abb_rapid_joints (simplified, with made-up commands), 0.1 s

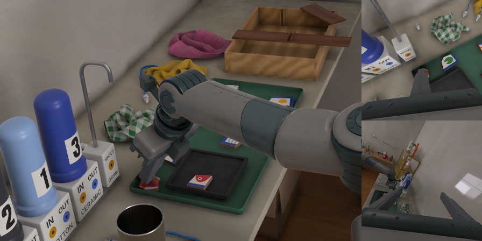R joints 63 31 -13 140 -113 87 7, 544 -101 485, 67 72 -21, 73 -56 40, 128. L joints 65 53 -74 94 -108 57 6, 721 311 28, 42 -27 -87, -55 -84 0, 0. Torso joints 560. Base. Camera 430 1235 739, 19 -83 -52, -98 -17 -9
T_ROB_R: MoveAbsJ [62.9,31.1,-12.8,139.7,-113.3,87.1,6.8], v10, fine, tool0;
T_ROB_R: g_MoveTo 128.0;
T_ROB_L: MoveAbsJ [65.1,53.5,-73.7,93.8,-108.3,57.1,6.3], v10, fine, tool0;
T_ROB_L: g_MoveTo 0.0;
Set_torso [559.7];
Set_base [0.0,0.0,0.0];

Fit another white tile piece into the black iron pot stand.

T_ROB_R: MoveAbsJ [62.9,31.1,-12.8,139.6,-113.3,87.1,6.8], v10, fine, tool0;
T_ROB_L: MoveAbsJ [64.8,53.2,-73.8,94.6,-109.2,57.2,7.6], v40, fine, tool0;
